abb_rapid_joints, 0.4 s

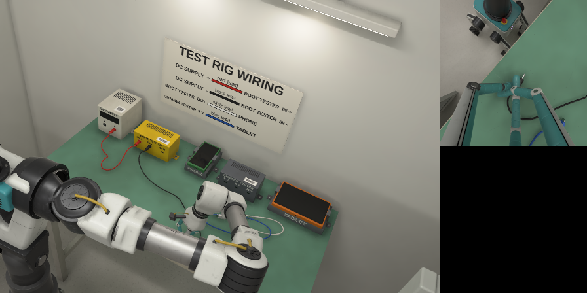R joints 110 90 -137 113 -86 60 -170, 325 -350 15, -3 26 -97, 99 13 0, 21, tips 0 0 194, -26 -16 184, 20 -5 190. Torso joints 391. Base. Camera -438 -610 1233, 71 18 -68, 37 -91 16
MoveAbsJ [109.6,90.0,-136.9,112.6,-85.7,60.2,-169.8], vmax, fine, tool0;
g_MoveTo 21.1;
Set_thumb [0.0,0.1,193.8];
Set_index [-25.8,-16.4,184.1];
Set_middle [19.5,-4.8,190.3];
Set_torso [391.0];
Set_base [0.0,0.0,0.0];

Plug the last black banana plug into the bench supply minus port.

MoveAbsJ [111.0,92.6,-134.1,113.1,-85.2,64.9,-170.8], vmax, fine, tool0;
g_MoveTo 0.0;
Set_thumb [0.0,-10.9,197.8];
Set_index [-2.8,-1.4,197.1];
Set_middle [2.5,-1.8,197.3];
